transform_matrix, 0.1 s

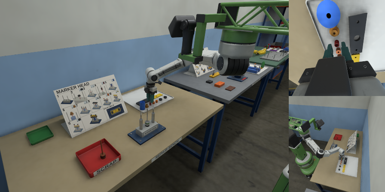R 869 76 850, 0 0 -100, 99 15 0, 29. Base. Camera -83 773 1484, 74 -50 -45, -56 -83 0
matrix: -0.155 0.988 0.004 0.869 0.988 0.155 0.000 0.076 0.000 0.004 -1.000 0.850; gripper: 0.029
base: 0.000 0.000 0.000

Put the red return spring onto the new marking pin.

matrix: -0.155 0.988 0.004 0.869 0.988 0.155 0.000 0.076 0.000 0.004 -1.000 0.836
